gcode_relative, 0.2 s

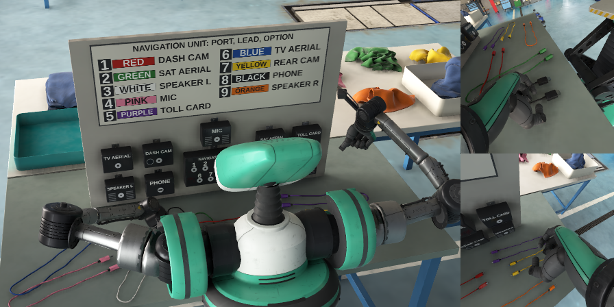R 459 -388 264, 11 40 -91, 62 -74 -26, 12, tips 17 28 106, 18 66 107, 6 43 75, -10 40 66, -21 39 60. L 333 130 6, -39 -5 -92, -13 99 1, 14, tips 17 -27 106, 17 -68 108, 6 -44 74, -10 -40 66, -21 -39 60. Base. Camera -889 367 1272, 79 -23 -57, -25 -97 3

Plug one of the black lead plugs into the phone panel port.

T1 G91 G1 X0.0 Y0.0 Z0.0 A0.0 B0.0 C0.0 S12.1
T2 G91 G1 X-7.4 Y-2.3 Z-9.6 A0.0 B0.0 C0.0 S14.0
